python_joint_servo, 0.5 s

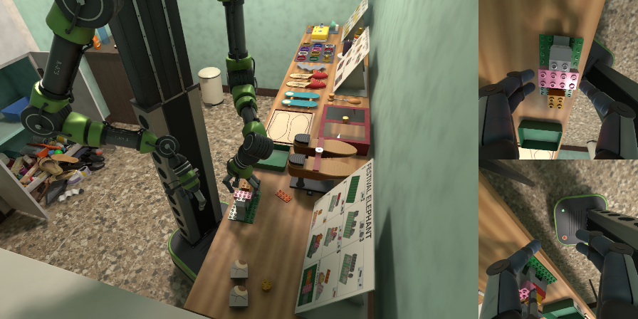R joints -46 -47 116 -40 -46 -112, 191 -179 93, 0 0 -100, -100 0 0, 54, tips 0 -36 145, 12 35 146, -12 35 147. L joints -39 -3 89 36 -102 69, 298 -35 97, 2 1 -100, -89 -45 -2, 68, tips 0 42 144, 12 -44 146, -12 -44 147. Torso joints 816. Base. Camera 803 -517 869, -54 52 -66, 74 67 -8
right.servo_j([-0.811, -0.818, 2.023, -0.693, -0.811, -1.946])
right.gripper.move(0.054)
right.move_thumb(0.000, -0.036, 0.145)
right.move_index(0.012, 0.035, 0.146)
right.move_middle(-0.012, 0.035, 0.147)
left.servo_j([-0.685, -0.054, 1.560, 0.625, -1.776, 1.202])
left.gripper.move(0.068)
left.move_thumb(0.000, 0.042, 0.144)
left.move_index(0.012, -0.044, 0.146)
left.move_middle(-0.012, -0.044, 0.147)
torso.move(0.816)
base.move(0.000, 0.000, 0.000)

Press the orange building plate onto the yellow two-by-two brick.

right.move_middle(-0.012, 0.036, 0.147)
left.servo_j([-0.438, -0.095, 1.680, 0.668, -1.709, 1.401])
left.gripper.move(0.072)
left.move_thumb(0.000, 0.045, 0.145)
left.move_index(0.012, -0.045, 0.146)
left.move_middle(-0.012, -0.045, 0.147)
